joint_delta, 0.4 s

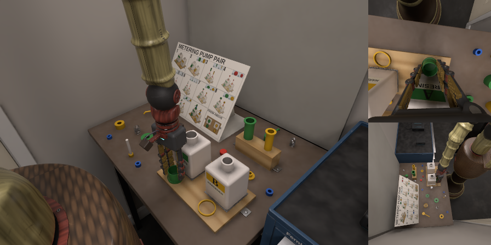R joints -36 28 49 96 -1 7 17, 379 250 47, 0 0 -100, -32 95 0, 41. Torso joints 413. Base. Camera 193 -232 610, 36 72 -59, 87 -49 -8

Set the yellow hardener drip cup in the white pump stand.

R500500500500500500501512 B500500500
